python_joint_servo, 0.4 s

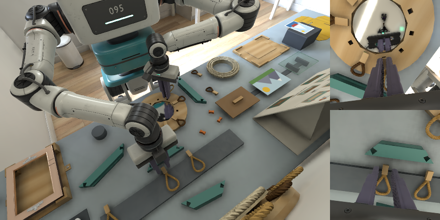R joints 83 11 -89 63 -99 83 -138, 576 -55 851, 8 2 -100, -17 99 0, 27. L joints 83 28 -98 128 -98 87 56, 283 86 844, -5 4 -100, -70 -71 0, 7. Torso joints 343. Base. Camera 786 -62 1420, -59 15 -79, 39 92 -11
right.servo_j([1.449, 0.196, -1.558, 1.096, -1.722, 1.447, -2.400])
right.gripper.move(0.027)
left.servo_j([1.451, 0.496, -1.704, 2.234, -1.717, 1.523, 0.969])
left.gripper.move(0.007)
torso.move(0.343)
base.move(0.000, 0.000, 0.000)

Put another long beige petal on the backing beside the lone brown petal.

right.servo_j([1.419, 0.176, -1.573, 1.055, -1.734, 1.420, -2.423])
left.servo_j([1.434, 0.496, -1.720, 2.222, -1.744, 1.511, 0.969])
left.gripper.move(0.005)
